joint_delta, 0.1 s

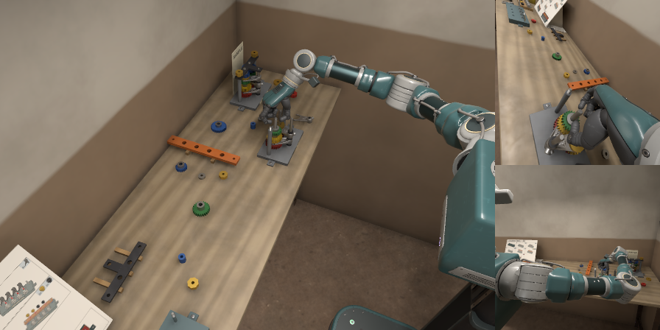R joints 52 56 -42 67 100 -73 -43, 596 -345 113, -10 17 -98, 73 68 4, 15, tips 17 26 106, 17 68 107, 7 44 74, -10 40 66, -21 39 59. Torso joints 750. Base. Camera 311 543 924, 27 -62 -74, -92 -40 0

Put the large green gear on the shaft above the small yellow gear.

R528505503548487479562500t500500500i500500501m500500500r500500500l500500500 B500500500
